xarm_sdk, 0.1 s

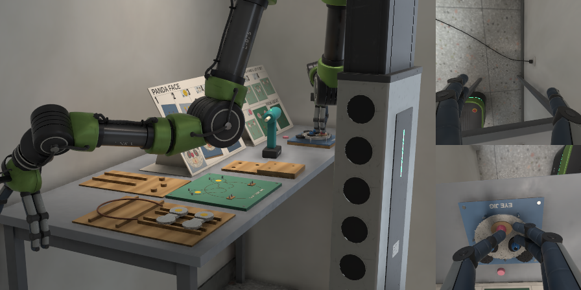R 324 -680 61, 0 -2 -100, -15 99 -2, 11, tips 0 -13 144, 12 16 147, -12 16 146. L 390 647 66, 12 12 -99, 99 -1 12, 126, tips 0 75 145, 12 -74 147, -12 -74 147. Base. Camera -563 1332 495, 55 -81 -23, -83 -56 0
right.set_servo_cartesian([324.5, -679.5, 61.0, -179.0, 0.0, -171.3])
right.set_gripper_position(76)
right.move_thumb(0.0, -12.8, 143.8)
right.move_index(11.5, 15.6, 146.8)
right.move_middle(-11.5, 15.6, 146.5)
left.set_servo_cartesian([390.3, 647.4, 66.0, 173.1, -6.9, 90.1])
left.set_gripper_position(850)
left.move_thumb(0.0, 75.2, 145.4)
left.move_index(11.5, -74.1, 146.5)
left.move_middle(-11.5, -74.1, 146.5)
base.move(0.0, 0.0, 0.0)

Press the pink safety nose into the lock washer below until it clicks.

right.set_servo_cartesian([323.7, -677.5, 52.0, -179.9, -0.2, -171.3])
right.set_gripper_position(126)
right.move_thumb(0.0, -20.7, 147.6)
right.move_index(11.5, 16.1, 146.6)
right.move_middle(-11.5, 16.3, 146.3)
left.set_servo_cartesian([390.6, 646.5, 66.8, 173.1, -7.0, 90.1])
base.move(-0.1, -0.2, 0.0)
